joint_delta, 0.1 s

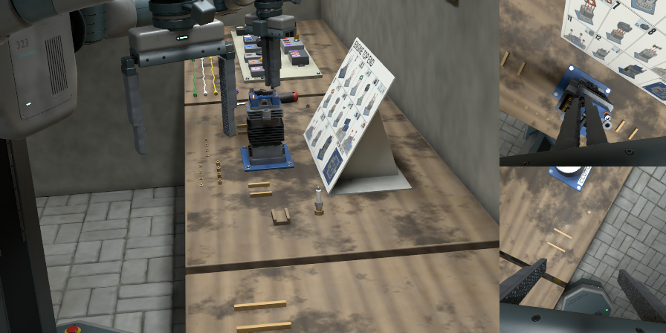R joints 116 36 -106 52 -73 102 -124, 732 -404 348, 0 0 -100, -64 -77 0, 128. L joints 84 68 -68 116 -85 105 -62, 503 406 199, 0 0 -100, 94 -34 0, 9. Torso joints 660. Base. Camera 1329 -1380 734, -42 83 -36, 90 43 -6

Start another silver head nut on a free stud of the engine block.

L488499515497499505142491 B500500500
